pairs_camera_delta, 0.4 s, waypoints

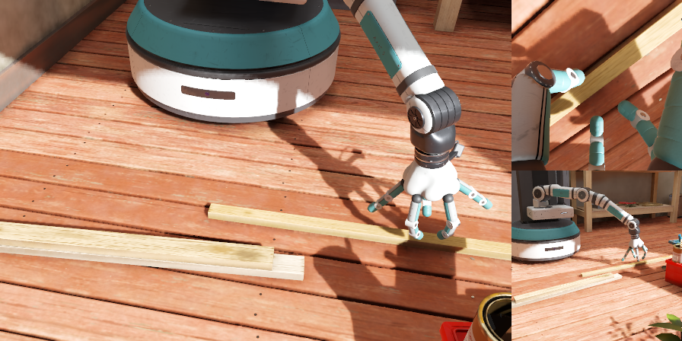R 343 103 1006, 16 82 55, -17 57 -80, 56, tips 0 -36 147, 113 -37 129, 21 29 147, -21 29 147, -109 -35 133. Camera 753, 3 -79 -62

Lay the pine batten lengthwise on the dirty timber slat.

position x=-1 y=+25 z=+19 rotation rx=-0.1 ry=+0.1 rz=-0.1 grip=-2 thumb thumb_x=+0 thumb_y=+1 thumb_z=+0 index index_x=-1 index_y=+0 index_z=+0 middle middle_x=+0 middle_y=-1 middle_z=+0 ring ring_x=+1 ring_y=-1 ring_z=+0 little little_x=-2 little_y=-1 little_z=-2
